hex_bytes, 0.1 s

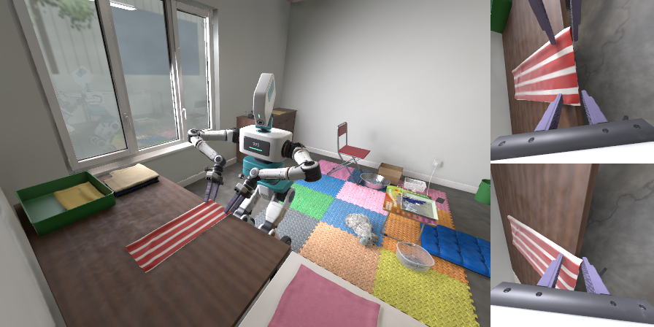R -189 714 1016, -19 75 -64, 47 64 61, 47. L -67 713 922, -57 74 -34, 47 64 61, 47. Base. Camera 1478, 1 41 91, 100 -3 0

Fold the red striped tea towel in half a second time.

7FB7F87EF800800800C278027FB7ED800800800C20800800800
